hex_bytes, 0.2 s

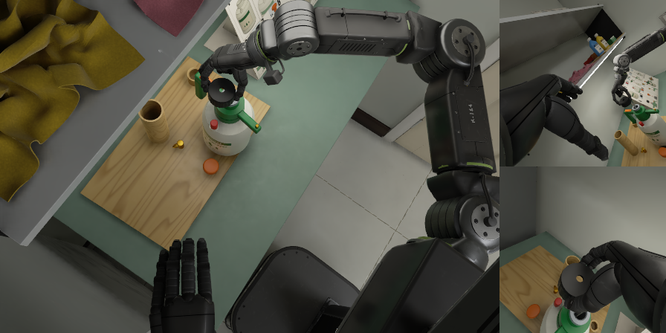R 11 716 364, -12 94 -31, -94 -1 34, 47, tips 12 8 104, 20 68 105, 5 67 105, -8 36 47, -18 35 43. L -15 502 1, -3 82 57, 5 57 -82, 81, tips 13 10 103, 18 -89 104, 3 -90 105, -11 -90 102, -24 -88 86. Base. Camera 1039, 9 96 28, 100 -9 0

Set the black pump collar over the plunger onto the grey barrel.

7157CA84283C7F778099A8008008008008008008008008008008008008008008008047FC803800800800000800800800800800800800800800800800800800800800800800800
